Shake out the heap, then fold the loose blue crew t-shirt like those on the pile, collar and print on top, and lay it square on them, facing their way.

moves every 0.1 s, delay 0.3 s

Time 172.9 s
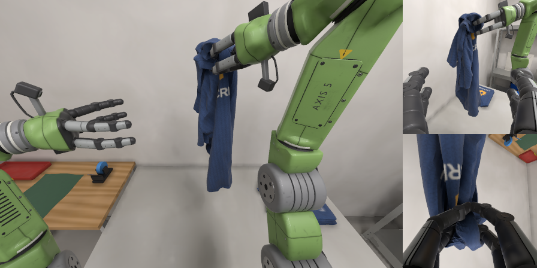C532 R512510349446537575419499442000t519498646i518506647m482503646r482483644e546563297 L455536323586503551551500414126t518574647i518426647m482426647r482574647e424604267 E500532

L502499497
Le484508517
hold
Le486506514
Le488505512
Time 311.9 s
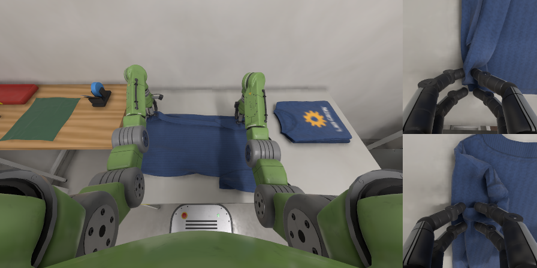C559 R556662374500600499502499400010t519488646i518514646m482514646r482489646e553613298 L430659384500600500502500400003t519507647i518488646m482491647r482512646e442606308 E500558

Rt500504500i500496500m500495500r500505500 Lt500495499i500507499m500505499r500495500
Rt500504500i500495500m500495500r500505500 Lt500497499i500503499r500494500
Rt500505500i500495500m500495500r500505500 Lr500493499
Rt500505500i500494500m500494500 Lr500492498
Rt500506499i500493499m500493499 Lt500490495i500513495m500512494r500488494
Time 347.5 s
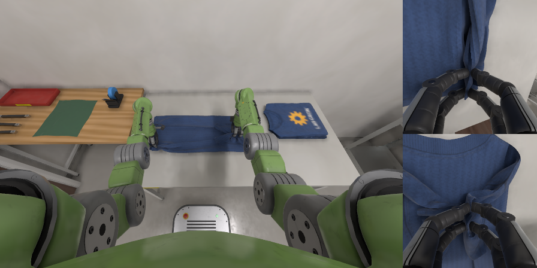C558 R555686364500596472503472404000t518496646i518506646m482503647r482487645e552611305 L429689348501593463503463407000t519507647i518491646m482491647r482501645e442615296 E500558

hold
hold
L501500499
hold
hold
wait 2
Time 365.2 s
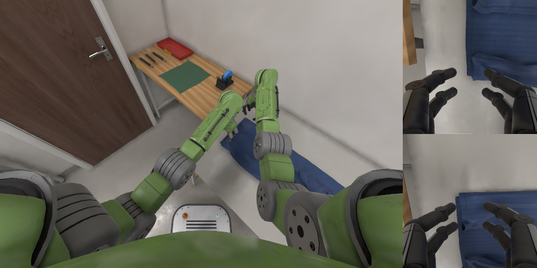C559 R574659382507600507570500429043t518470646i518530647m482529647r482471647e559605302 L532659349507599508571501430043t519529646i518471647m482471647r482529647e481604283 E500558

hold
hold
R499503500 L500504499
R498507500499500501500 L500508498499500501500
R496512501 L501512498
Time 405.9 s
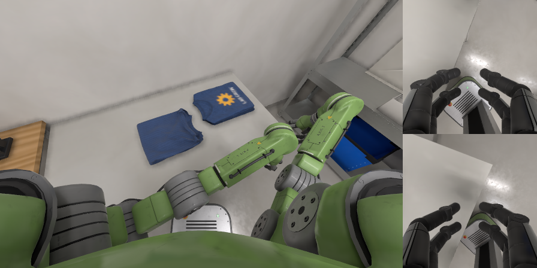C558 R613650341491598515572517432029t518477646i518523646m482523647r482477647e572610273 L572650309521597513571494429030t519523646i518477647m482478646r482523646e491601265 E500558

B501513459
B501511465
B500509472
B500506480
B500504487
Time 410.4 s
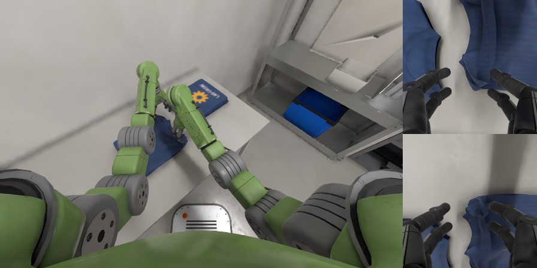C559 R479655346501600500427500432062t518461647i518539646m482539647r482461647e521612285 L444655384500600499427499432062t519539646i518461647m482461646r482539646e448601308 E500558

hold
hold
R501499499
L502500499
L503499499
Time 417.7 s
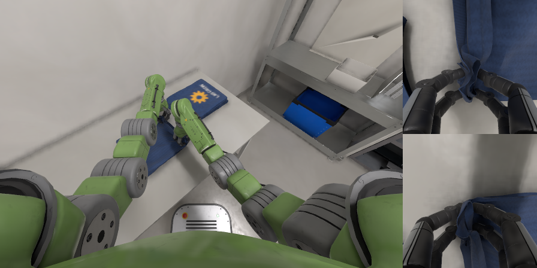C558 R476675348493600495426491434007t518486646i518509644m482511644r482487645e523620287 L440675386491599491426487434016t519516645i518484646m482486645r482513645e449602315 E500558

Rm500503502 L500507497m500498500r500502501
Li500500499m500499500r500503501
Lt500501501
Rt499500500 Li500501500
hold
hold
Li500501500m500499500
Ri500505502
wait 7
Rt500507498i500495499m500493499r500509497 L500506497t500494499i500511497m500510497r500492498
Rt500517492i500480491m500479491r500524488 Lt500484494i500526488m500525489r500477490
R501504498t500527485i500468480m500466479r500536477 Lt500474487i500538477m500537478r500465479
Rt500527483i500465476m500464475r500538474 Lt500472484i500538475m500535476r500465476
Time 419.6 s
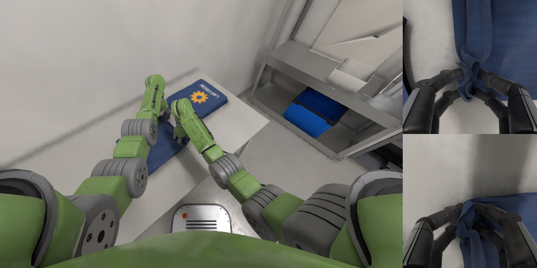C558 R476675348493600495426491434008t518486646i518510644m482511644r482487646e523620287 L440675386491599491426487434017t519516645i518483646m482483646r482515645e449603315 E500558

Li500535477
L502506498m500534477r500465477
L502505498
R502503499
hold
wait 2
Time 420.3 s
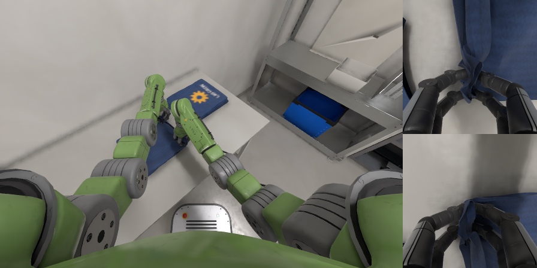C558 R476675347493600494426491434001t518491644i518507643m482508643r482490644e523620287 L440674385491599491426487434005t519512644i518491643m482491643r482510643e449603314 E500558

hold
R501504500
hold
R502504499
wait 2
R501500499500500499500 L501502498501500499500
R501495499501500499500 L501497498502500499500
R500489498502500498500 L501491498503500498500
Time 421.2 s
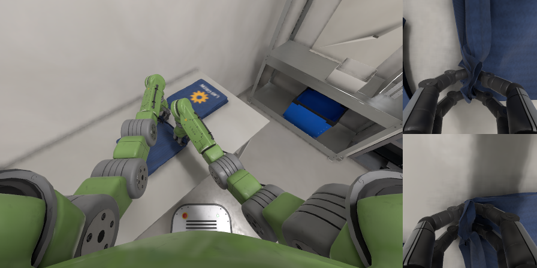C558 R476675347493600494426491434001t518491644i518507643m482508643r482490644e523620287 L440674385491599491426487434005t519512644i518491643m482491643r482510643e449603314 E500558

R499483497503500498500 L501485497504500498500t500474485
R499479496504500498500 L500481496505500498500
R499479496504500498500 L499479496505500497500
R499479497504500498500 L499479497505500497500i500535477
R499480498503500498500 L499480498504500497500
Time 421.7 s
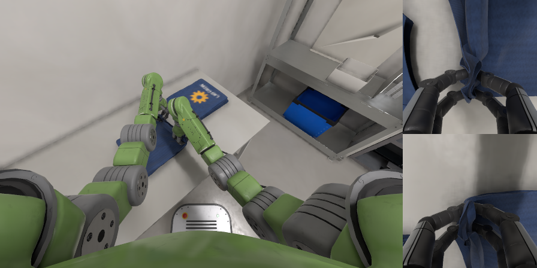C559 R476669346496600498425496434000t518491644i518507643m482508643r482490644e522619284 L440669384494600497425493434004t519511644i518491643m482491643r482509643e449606308 E500558

R499480498503500498500 L500481498504500497500
R499481498503500497500 L500482498504500497500
R499484498503500498500m500465476 L500485498503500498500
R499488498502500499500 L500488498502500499500
R500494498 L501493498
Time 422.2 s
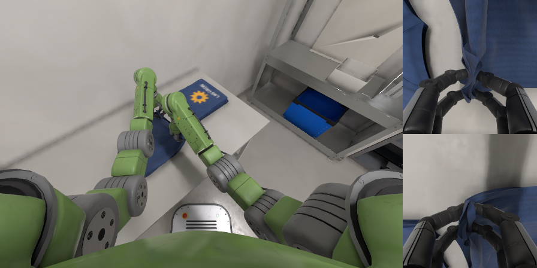C559 R475658346500600505425503434000t518490644i518507643m482508643r482490644e521616283 L440659384499600505425503434004t519511644i518491643m482491643r482509643e447607304 E500558

R501497499 L501497499
hold
hold
hold
hold
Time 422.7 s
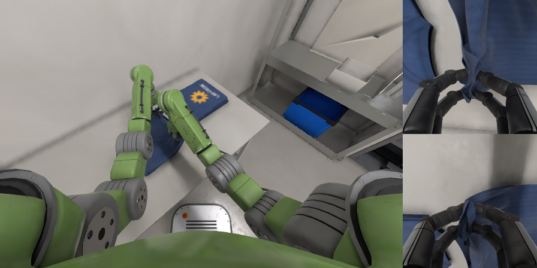C558 R475655345501600507425505434000t518490644i518507643m482508643r482490644e520614283 L439656384500600507425505434004t519511644i518491643m482491643r482509643e447606303 E500558

hold
R501499499 L501498499501500500500
R500494498503500499500 L499494498503500499500
R498487497505500499500 L497487497505500499500
R495480496508500498500 L495480496508500498500
R493475495510500498500 L494474496510500498500
R492473496512500498500 L493471496511500498500m500535476
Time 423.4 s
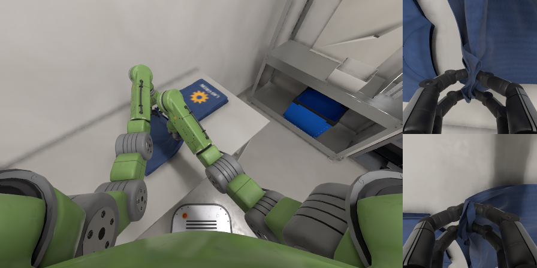C559 R474654345501600509425507434000t518490644i518507643m482508643r482490644e520614282 L439654383501600510425507434004t519511644i518491643m482491643r482509643e446607302 E500558

R493472497512499497500 L493471497512500498500
R494473498512499497500 L493472498512500497500
R494473499511500498500r500538474 L493472499511500497500i500536476
R494473499511500498500 L494472500511500497500
R495473500512500497500 L495472501511499498500t500475485r500465477
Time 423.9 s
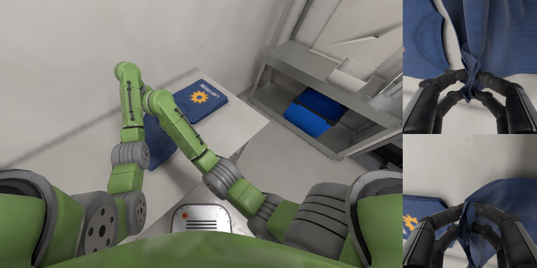C558 R470639345505595530427524437000t518490644i518507643m482507643r482490645e517612277 L435639383505595531426524437004t519510644i518491644m482491644r482509643e444610293 E500558

R496472501512500497500 L496473501511499498500
R497472501511499497500 L497472502511499497500i500537475
R497472502509498495500 L497472502509499495500
R497473503508498493500 L497471503508499494500m500536475
R496473504507498493500 L497472505507499493500
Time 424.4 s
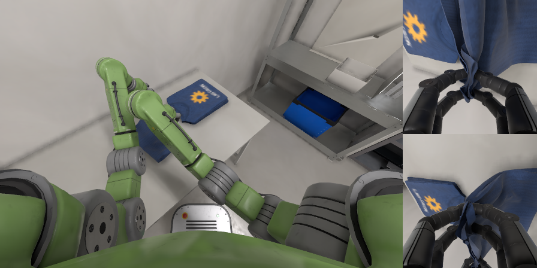C558 R467625346509587549428540443000t518490645i518506643m482507643r482490645e514609274 L432625384509587549428540443004t519510644i518490644m482490644r482509643e442610289 E500558

R497473505507499493500 L497473505507498493500
R497472506507498493500 L496473505506498492500
R497472505507498493500 L497472505507498492500i500538474
R497472506507498493500 L497471506507498493500
R496472506507498493500 L496472507507498493500
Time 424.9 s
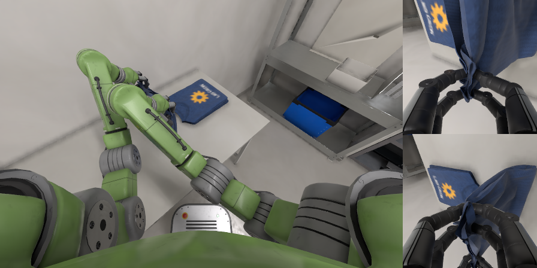C558 R466611349518578560436555446000t518490645i518506642m482507643r482490645e508602274 L430611387518578560436555447004t519509643i518490645m482490644r482508643e438606290 E500558

R496473507507498493500e490483502 L496472507507498493500t500476486e491493507
R497474507506498493500 L496474507506498493500e491495508
R497478506505498495500m500466477 L498478506505498494500
R498484504504499496500 L499484504504499496500m500537474
R500491501 L500490501503499498500i500539473
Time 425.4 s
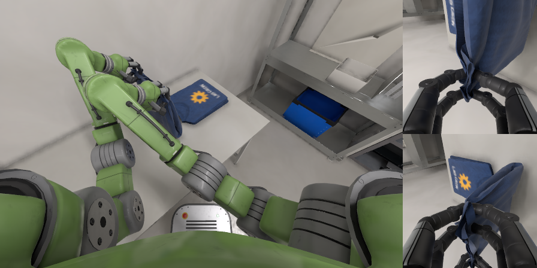C558 R463597354525568569446569451000t518490645i518506642m482507643r482490645e503594275 L428597392525568569446569452004t518509643i518489645m482490645r482508643e434603293 E500558

Rr500539473
L501499499
hold
hold
R501499499
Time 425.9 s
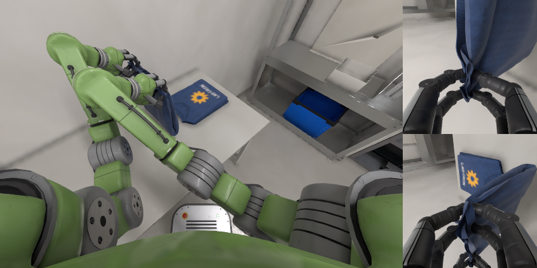C558 R463593355527565571449572453000t518490645i518506642m482507643r482490645e502592275 L427592393526564572449573454004t518508643i518489645m482490645r482508642e433602293 E500558

hold
hold
hold
hold
hold
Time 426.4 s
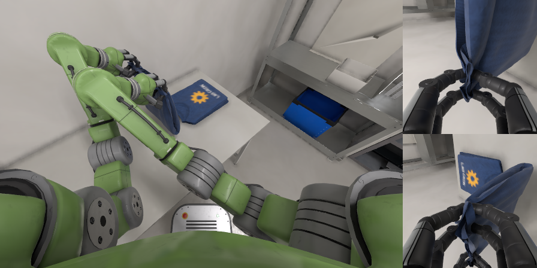C558 R463593355527565571449572453000t518490645i518506642m482507643r482490645e502592275 L427593393526564572449573454004t518508643i518489645m482490645r482508642e433602293 E500558

hold
hold
hold
hold
B505495499
B514485499
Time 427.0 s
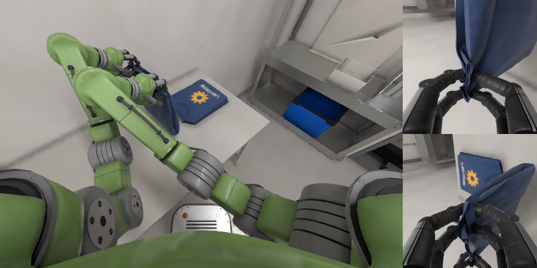C558 R463593355527565571449572453000t518490645i518506642m482507643r482490645e502592275 L427593393526564572449573454004t518508643i518489645m482490645r482508642e433602293 E500558

B524472500
B532463500
L508500504 B535460500
B533463500
B526470500
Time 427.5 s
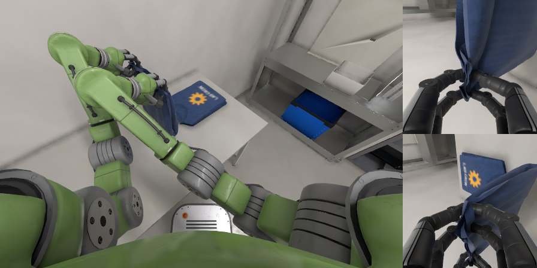C558 R464592356527565571449573454000t518490645i518506642m482507643r482490645e507592279 L429592394527564572450573454004t518508643i518489645m482490645r482508642e438602298 E500558

B515482500
hold
hold
hold
hold
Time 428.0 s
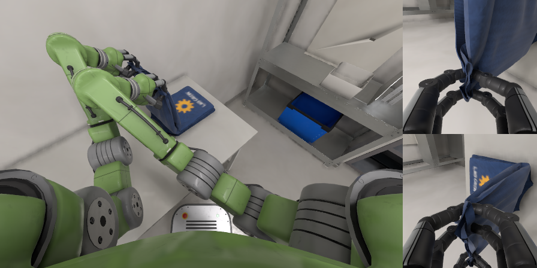C559 R462593354526566571449572453000t518490645i518506642m482507643r482490645e499591272 L426593392526565571449572453004t518508643i518489645m482490645r482508642e430602290 E500558

hold
hold
hold
hold
hold
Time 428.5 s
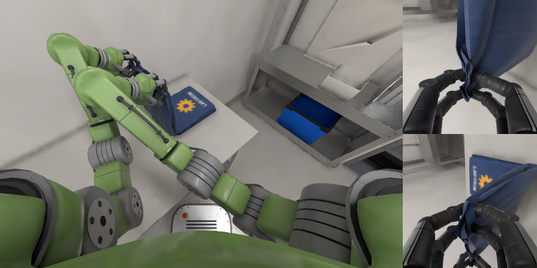C558 R463593356527565571449572453000t518490645i518506642m482507643r482490645e502592276 L428592394527564572449573454004t518508643i518489645m482490645r482508642e434602294 E500558

hold
hold
hold
hold
hold
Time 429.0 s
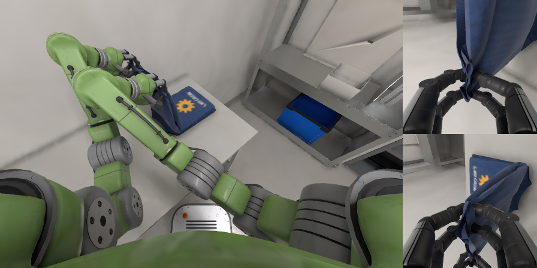C558 R462593355527565571449572453000t518490645i518506642m482507643r482490645e502592275 L427592393527564572449573454004t518508643i518489645m482490645r482508642e433602294 E500558

hold
hold
hold
hold
hold
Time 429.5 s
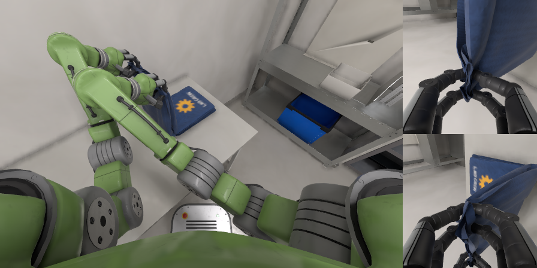C558 R462593355527565571449572453000t518490645i518506642m482507643r482490645e501592275 L427592393526564572449573454004t518508643i518489645m482490645r482508642e433602293 E500558

hold
hold
hold
hold
hold
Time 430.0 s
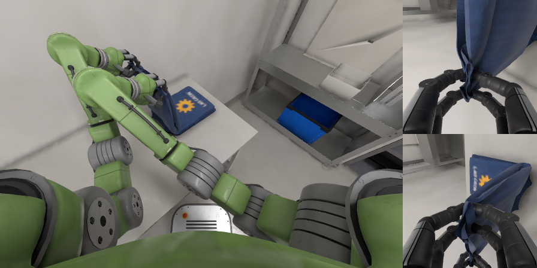C558 R463593355527565571449572453000t518490645i518506642m482507643r482490645e501592275 L427593393526564572449573454004t518508643i518489645m482490645r482508642e433602293 E500558

hold
hold
hold
hold
hold
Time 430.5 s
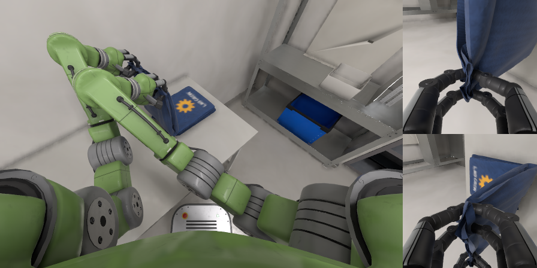C558 R463593355527565571449572453000t518490645i518506642m482507643r482490645e502592275 L427592393526564572449573454004t518508643i518489645m482490645r482508642e433602293 E500558

hold
hold
hold
hold
hold
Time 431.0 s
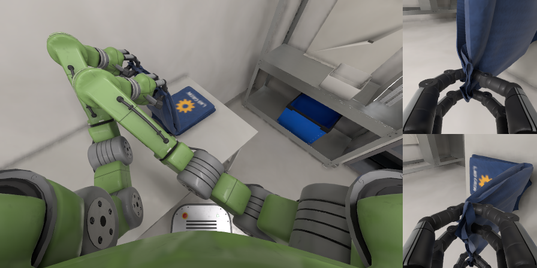C558 R463593355527565571449572453000t518490645i518506642m482507643r482490645e502592275 L427592393526564572449573454004t518508643i518489645m482490645r482508642e433602293 E500558

hold
hold
hold
R505498502501500499500 L504498503501500499500
R509498507501500498500 L508498507501500498500
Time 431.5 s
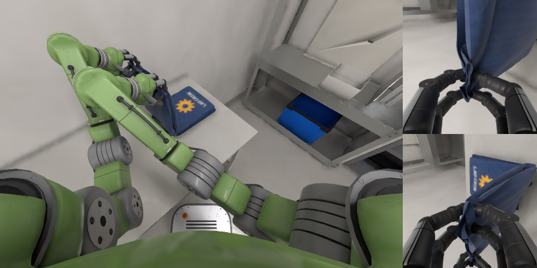C558 R463593355527565571449572453000t518490645i518506642m482507643r482490645e502592275 L427592393526564572449573454004t518508643i518489645m482490645r482508642e433602293 E500558

R513498513502500497500 L513497512502499496500
R516497516503499495500 L516496516503499495500
R518497518503499495500i500467478 L518497518503500495500
R518497517503499495500 L518497518503500495500
R518497517503500495500 L518497517503499495500
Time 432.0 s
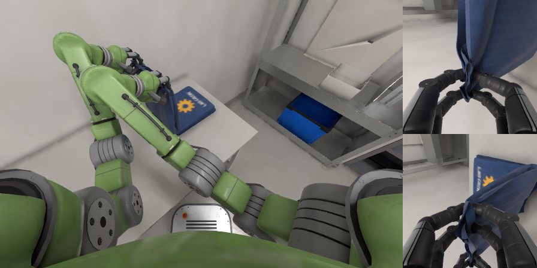C558 R467592361530562573453576455000t518490645i518506642m482507643r482490645e503593277 L432592399529561573453576455004t518508643i518489645m482490645r482508642e434601296 E500558

R517498517503500495500t500527484 L518497517503499495500
R518498517503500495500 L517498517503499495500
R518498517503499495500 L518498517503500494500
R519498517503499495500t500527483m500466477 L518499517503500495500
R518499517503500495500 L519498517503500495500
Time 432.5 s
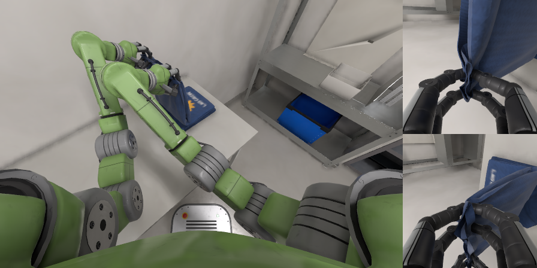C558 R475591370534557575459581458000t518490645i518506642m482507643r482489645e505594280 L440591408534556576459581458004t518508643i518489645m482490645r482507642e436600299 E500558

R519499516503500495500 L518498516503499495500
R518499516503499495500 L518499516503499495500
R518500516503499495500 L519499516503499495500
R519500516503500496500 L518499516503499495500
R519499517504500496500 L518499516503500496500
